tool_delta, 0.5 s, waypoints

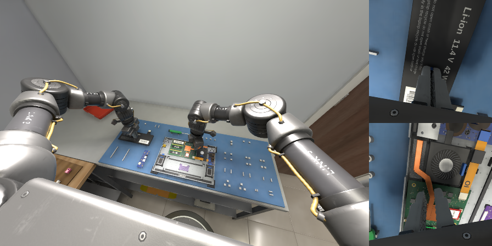R 65 640 387, 0 100 0, 19 0 -98, 14. L -320 654 476, 0 100 0, 22 0 97, 3. Base. Head 14 48. Camera 696, 0 74 67, 100 0 0

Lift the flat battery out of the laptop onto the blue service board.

R500500499 L499500504500500500515 B500500500 E499500
